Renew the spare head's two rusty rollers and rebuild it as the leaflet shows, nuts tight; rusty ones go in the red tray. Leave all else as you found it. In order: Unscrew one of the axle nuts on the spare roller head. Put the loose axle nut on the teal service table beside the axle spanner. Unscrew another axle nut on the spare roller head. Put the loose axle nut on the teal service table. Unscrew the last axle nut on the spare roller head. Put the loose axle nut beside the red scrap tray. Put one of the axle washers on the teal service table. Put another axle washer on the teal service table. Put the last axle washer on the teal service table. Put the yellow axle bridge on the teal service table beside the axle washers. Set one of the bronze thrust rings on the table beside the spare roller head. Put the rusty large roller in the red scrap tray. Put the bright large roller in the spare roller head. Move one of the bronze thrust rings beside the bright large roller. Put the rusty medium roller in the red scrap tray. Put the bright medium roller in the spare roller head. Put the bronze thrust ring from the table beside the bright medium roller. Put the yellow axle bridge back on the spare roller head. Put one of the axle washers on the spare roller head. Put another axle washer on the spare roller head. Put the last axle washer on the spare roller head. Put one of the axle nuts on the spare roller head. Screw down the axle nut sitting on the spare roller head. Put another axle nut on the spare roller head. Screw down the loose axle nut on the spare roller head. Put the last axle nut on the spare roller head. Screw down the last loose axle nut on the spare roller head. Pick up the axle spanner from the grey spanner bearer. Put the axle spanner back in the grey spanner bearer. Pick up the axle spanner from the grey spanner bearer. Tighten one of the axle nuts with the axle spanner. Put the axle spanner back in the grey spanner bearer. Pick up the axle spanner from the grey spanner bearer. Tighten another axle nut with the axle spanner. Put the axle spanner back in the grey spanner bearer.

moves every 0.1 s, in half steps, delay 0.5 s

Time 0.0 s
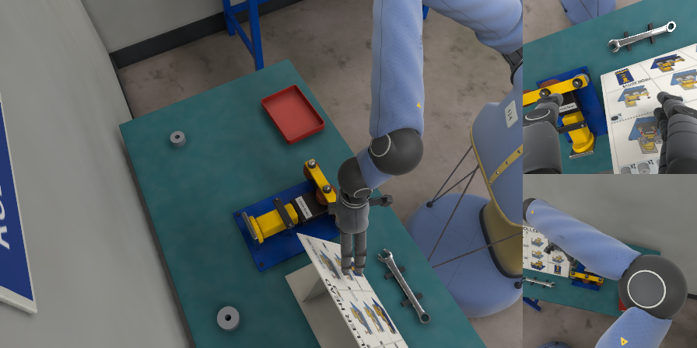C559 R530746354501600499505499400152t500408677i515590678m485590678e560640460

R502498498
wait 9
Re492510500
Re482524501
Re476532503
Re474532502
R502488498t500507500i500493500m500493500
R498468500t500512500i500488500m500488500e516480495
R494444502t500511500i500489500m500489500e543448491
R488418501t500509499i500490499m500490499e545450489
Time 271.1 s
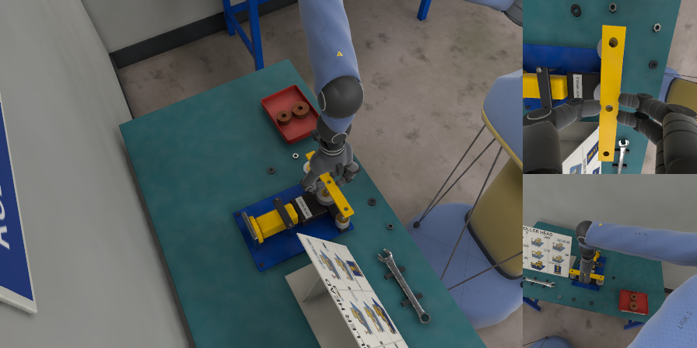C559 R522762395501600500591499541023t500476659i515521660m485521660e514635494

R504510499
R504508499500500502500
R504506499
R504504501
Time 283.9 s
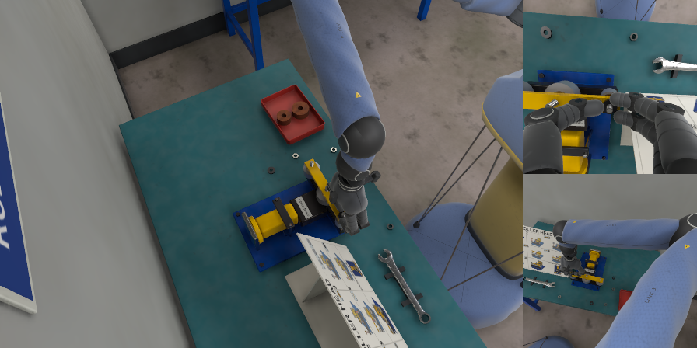C559 R532768375500600500540500409013t500478659i515510660m485518661e509637470

R502480500t500498500i500505500m500503499
R504464501m500503500
R509462518
R513472539
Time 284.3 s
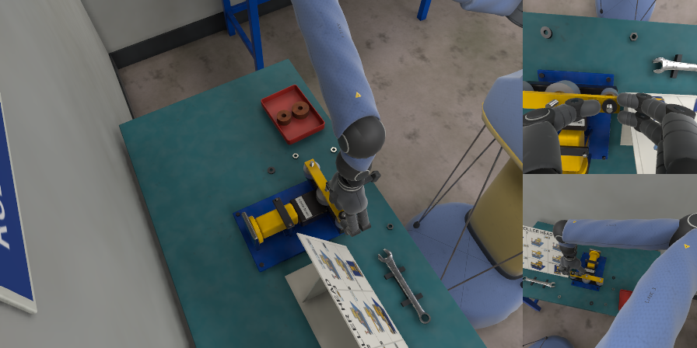C559 R532768375500600500540500409026t500474658i515522660m485524661e509637471

R517484564
R522492583e514494582
R522496593
R524498594
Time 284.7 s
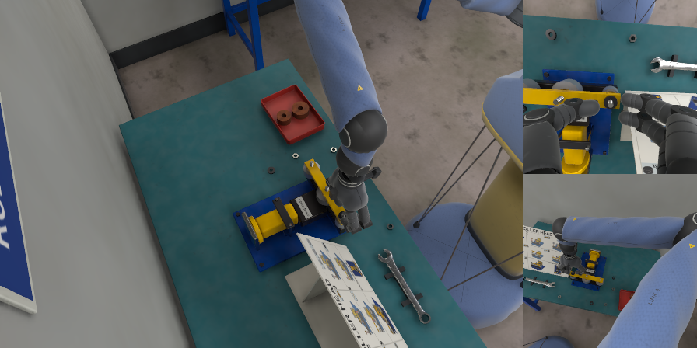C559 R532762377500600500540500409031t500473658i515526660m485526660e510634474

R524502594
R524506592e526514594
R522528583e522524581
R518554568
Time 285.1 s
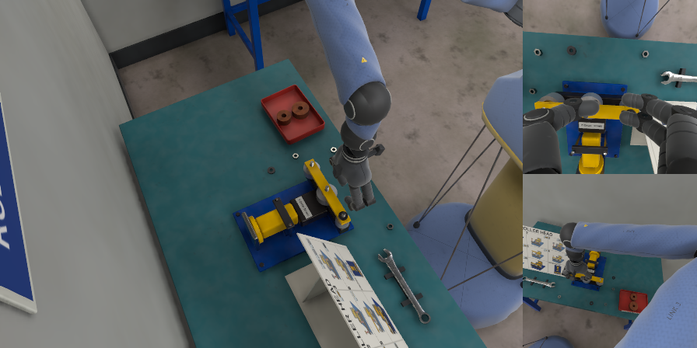C559 R536760394500600499540499409032t500473658i515527660m485526660e513632491

R514572547
R507578528
R505568517e494550509
R506550511
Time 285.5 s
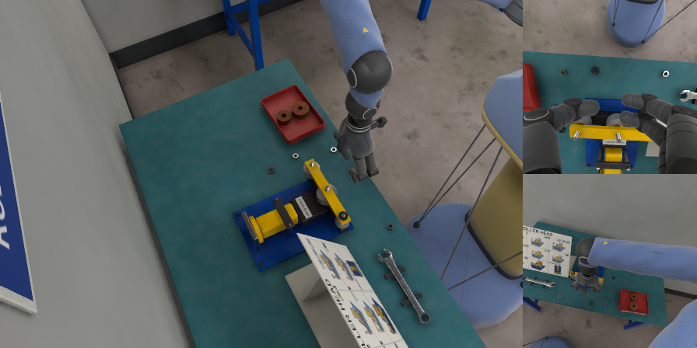C559 R540763415500600499540499409032t500473658i515527660m485526660e518636511

R507524505
hold
R502498500
hold
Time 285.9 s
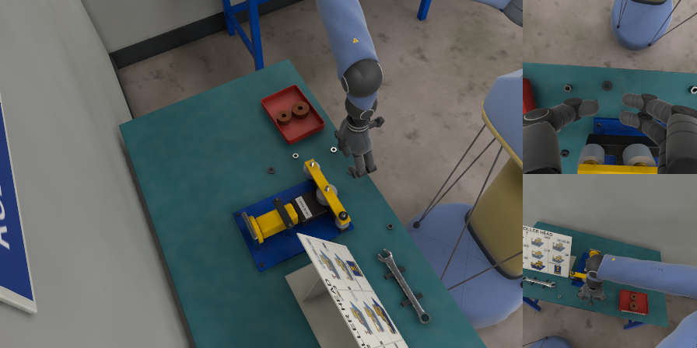C559 R542780423501600500541500409032t500473658i515527660m485526660e518648516

R502500498t500504500i500497500m500497500
R506510501i500495500m500496500
R508524503m500496500
R507534505t500501500i500500499m500499500
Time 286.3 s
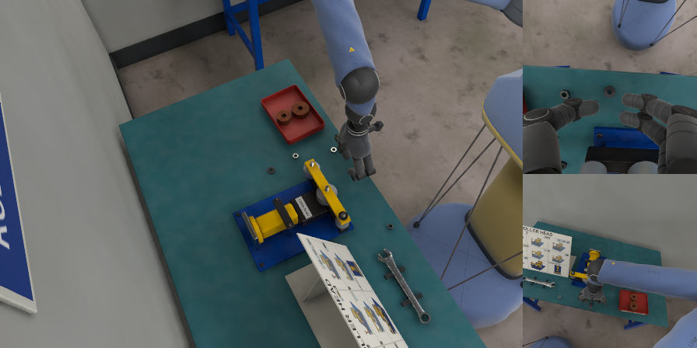C559 R542783424500600500541500409032t500473658i515527660m485526660e517651517

R507538505i500499500m500499500
R506534503t500499500e499524506
R504524501t500501499i500497500m500498499
R504512499t500501500i500500501m500499500
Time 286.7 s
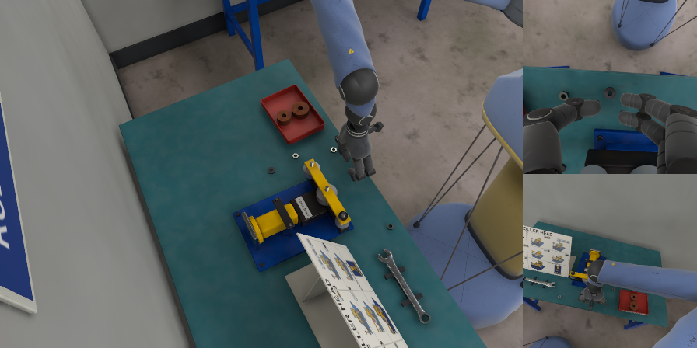C559 R543787424500600500541500409025t500476658i515523660m485523660e517653516

Rt500502500i500499500m500498500
Rt500500501m500500501
Rt500502500i500497500m500497500
Rt500504500i500495500m500495500
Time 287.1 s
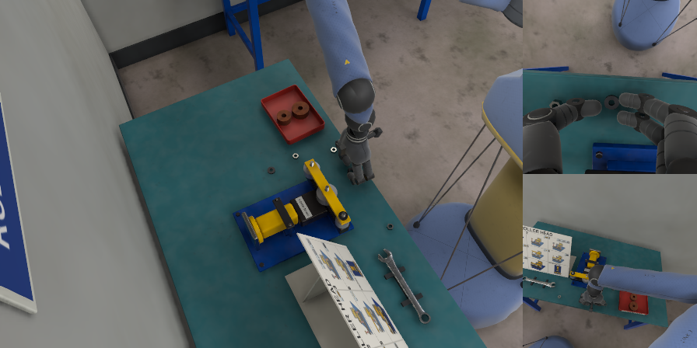C559 R544794425500600500541500409024t500476658i515522660m485522660e516658516

hold
Rt500504500i500495500m500495500
Rt500503500i500495500m500495500
Rt500498500i500499500m500495500
Ri500500499m500495500
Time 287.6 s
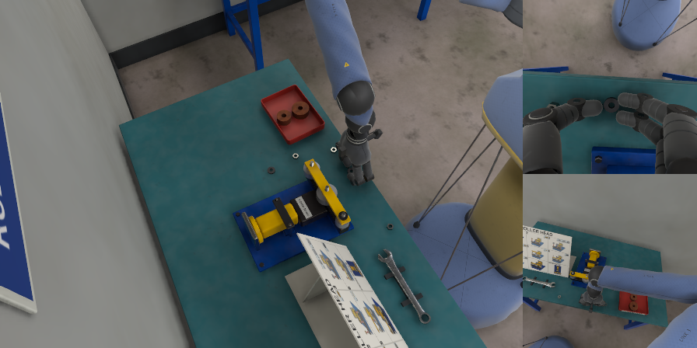C559 R544795425500600500541500409018t500479658i515520660m485519660e516659516

Rt500501499i500499499m500499499
Rt500504499i500497499m500500499
Rt500505498i500496499m500499498
Rm500499499
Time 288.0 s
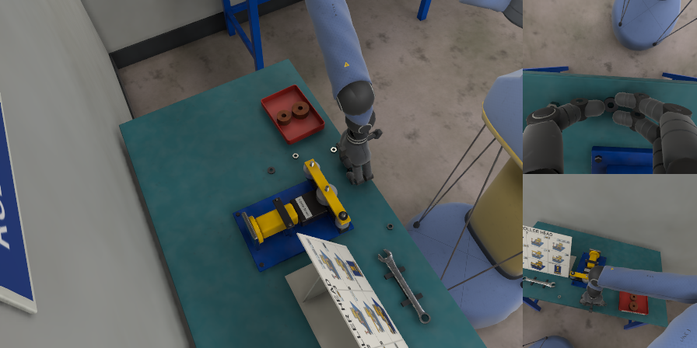C559 R544795425500600500541500409013t500480659i515516661m485515661e516659516

Rt500504498m500498499
hold
hold
R502486498
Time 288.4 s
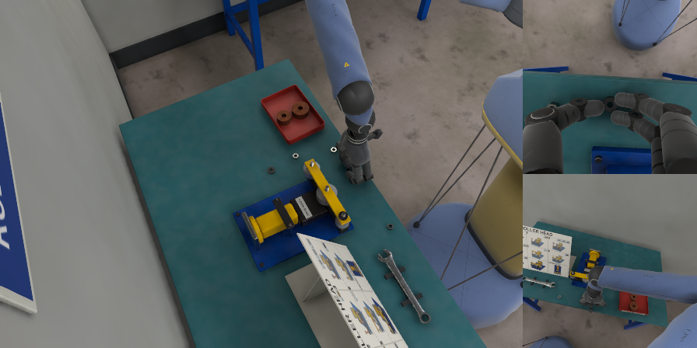C559 R544795425500600500541500409012t500480659i515516660m485513660e516659516

R502474498
R501462496
R499450494i500495498
R495430491e512452512
R492414486e515440509
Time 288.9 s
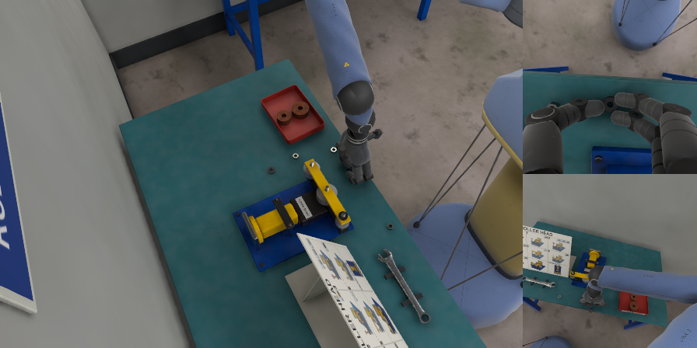C559 R544794425500600500541500409012t500480659i515516661m485513660e516658516

R489406480t500505498i500495497e515438507
R484408475e514440500
R469422458
R455440441t500505497
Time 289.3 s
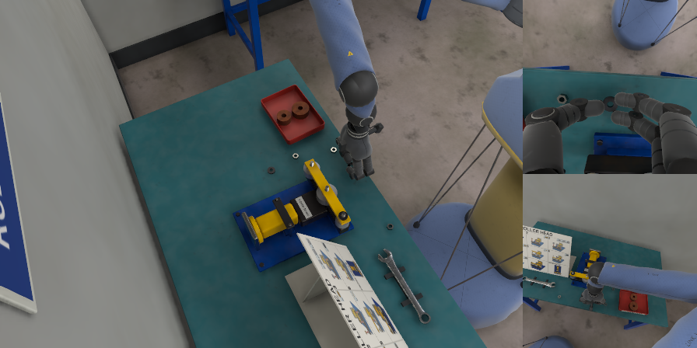C559 R543783424500600500540500409012t500480659i515516661m485513660e518651517

R446466427
R441486423e481486436
R443496423
R449500430
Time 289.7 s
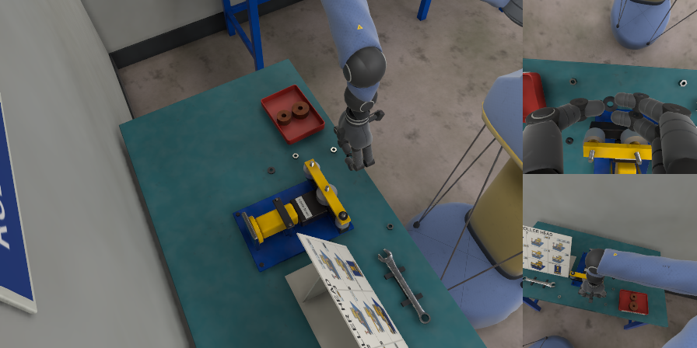C559 R538764418500600500540500409012t500481659i515516661m485513660e520637516

R461506446
R474510465
R489504482
hold
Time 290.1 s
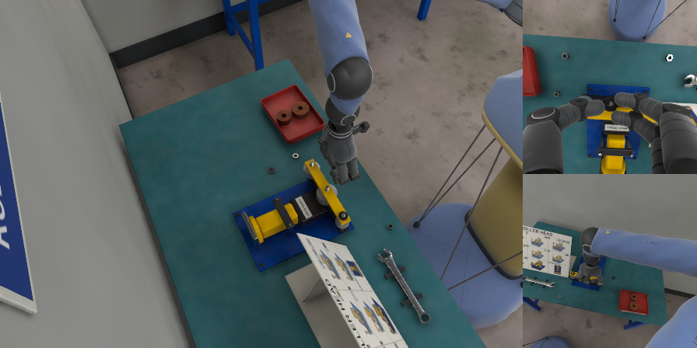C559 R525759402501600500540500408012t500481659i515516660m485513660e516633501

Rt500504498m500499500
hold
R504500501
R515504507
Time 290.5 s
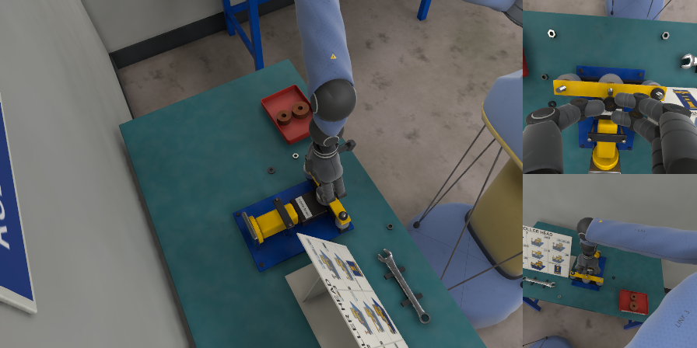C559 R518761393501600500540500408012t500481659i515516660m485513660e513635493

R524506512
R519506509e501504506
R510508502
R504510499
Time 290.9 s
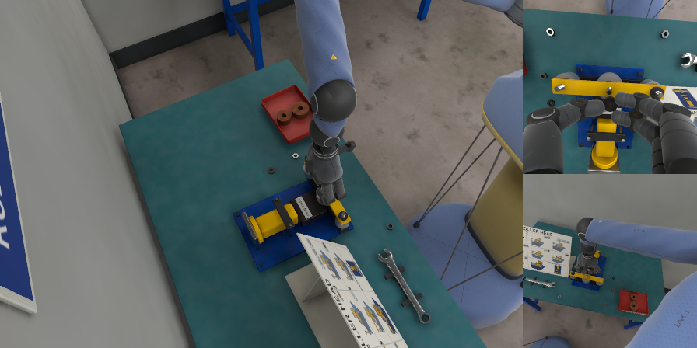C559 R518761393500600500540500409012t500481659i515516660m485513660e513635493

R502512498
R502518498
R502522498
R502514498t500505497
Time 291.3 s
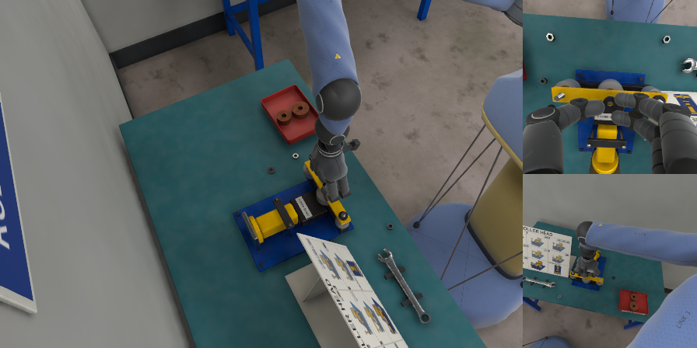C559 R522763395500600500540500409012t500481659i515516660m485513660e513635494

hold
Ri500494497m500498499
hold
Rt500504498i500496498
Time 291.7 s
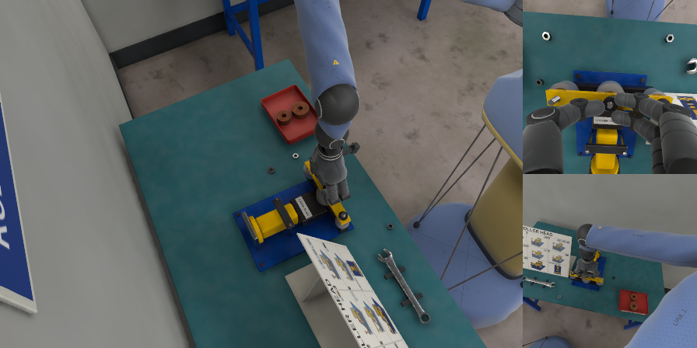C559 R521768395500600500540500409012t500481659i515516660m485513660e512639493

R502498498t500501500i500499500m500499500
Rt500499500i500501500m500501500
R502496498t500498500i500502500m500503500
Rt500496500i500504500m500504500
R504496499t500493500i500507500m500510500
Rt500496500
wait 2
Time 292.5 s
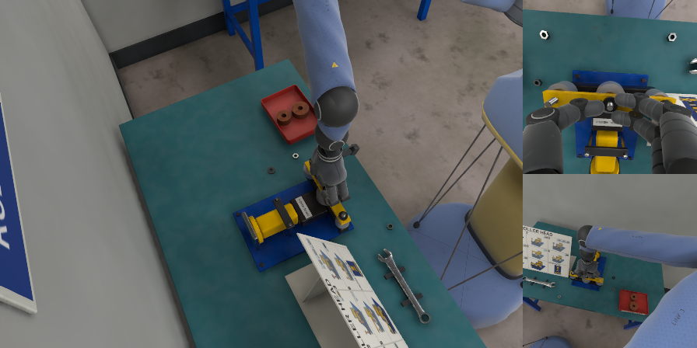C559 R521768395500600500540500409013t500480659i515517660m485514660e512639493

R502478498t500498500i500503500m500503500
R500460502i500503500m500503500
R485460514e514474525
R465472528e514486535
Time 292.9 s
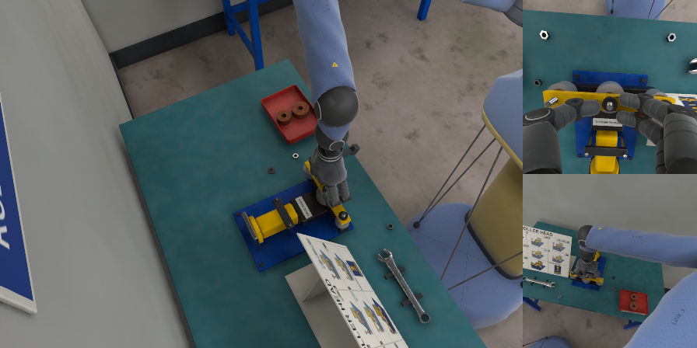C559 R522768395500600500540500409026t500474659i515523660m485523660e512639493

R443484545t500499500e515500553
R429492557e518506562
R422496561e518510560
R424498564e517512554
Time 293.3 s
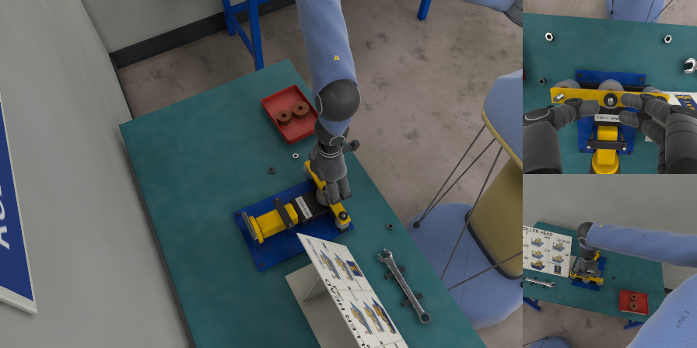C559 R520762397500600500540500409031t500473659i515526660m485526660e514635496

R424500562502500502500e516510547
R424504560e513514541
R431526555e507524532
R441552546e500536522
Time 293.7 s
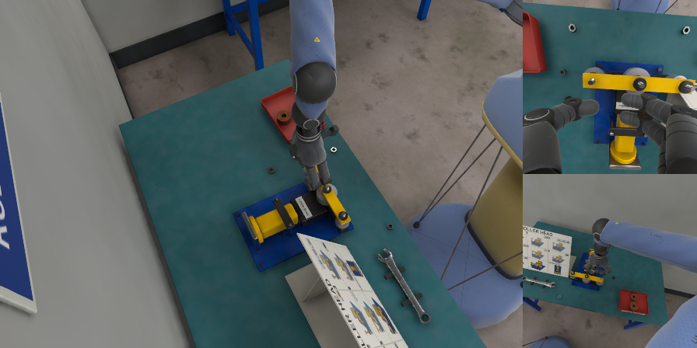C559 R505760409501600500540499409032t500472659i515526660m485526660e518635509

R460574532e493544507
R476584520e488548498
R488572510e489542496
R495552505e492532499
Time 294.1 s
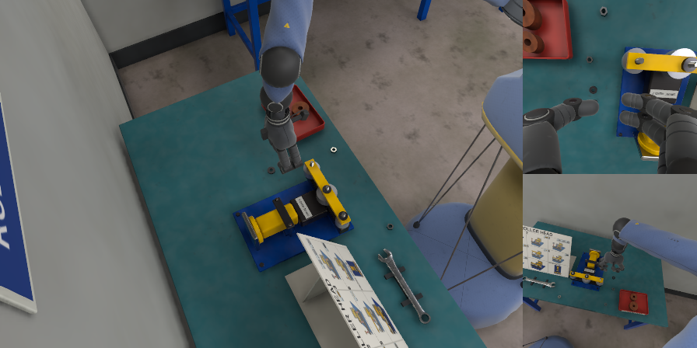C559 R488763423501600500541499409032t500472659i515526660m485526660e521638518

R500524502
R502504498
hold
hold
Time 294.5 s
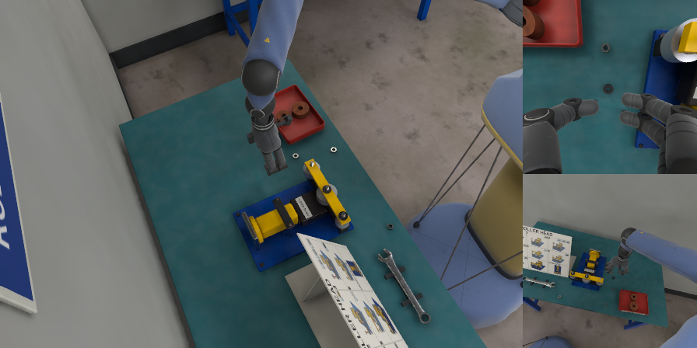C559 R481780428501600500540500409032t500472659i515526660m485526660e519647518

R506514501t500505500i500496500m500495500
R510530504t500502499i500499499m500498499
R511536504t500504499i500497499m500497499
R510536502t500499500i500499500
